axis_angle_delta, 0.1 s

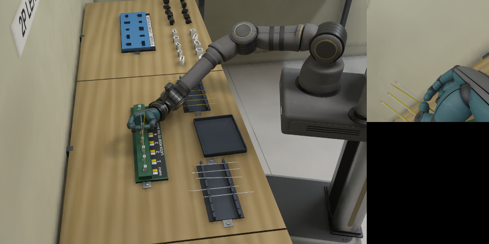R 578 362 899, -29 95 14, 95 30 -3, 0, tips 15 30 91, 16 47 92, 5 37 57. Base. Camera 323 1222 1647, 12 -77 -63, -99 -16 0

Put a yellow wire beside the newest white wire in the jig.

position: 0.0 0.1 0.4; gripper: 0.3; thumb: 0.0 0.0 0.0; index: 0.0 0.1 0.0; middle: 0.0 0.0 0.5
base: 0.0 0.0 0.0
